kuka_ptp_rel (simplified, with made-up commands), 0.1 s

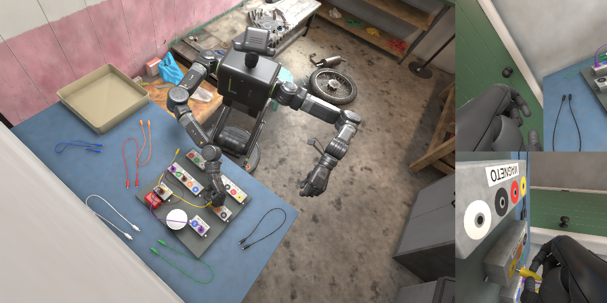R joints 102 3 -98 64 44 -34 -3, 717 116 79, 80 -13 -59, 21 98 7, 1, tips 18 35 106, 19 56 108, 6 45 63, -10 43 56, -22 41 51. L joints 105 87 -75 103 89 -50 20, 538 435 190, 36 -21 -91, -93 0 -37, 11, tips 17 -29 106, 18 -65 108, 6 -43 74, -10 -40 66, -22 -39 60. Torso joints 185. Base. Camera 1066 204 1103, -52 -10 -85, -40 91 13

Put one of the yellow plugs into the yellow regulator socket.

R: PTP_REL {A1 -0.14, A2 0.11, A3 0.09, A4 0.39, A5 -0.48, A6 -0.22, A7 0.37}
R: GRIP(0.0)
L: GRIP(10.6)
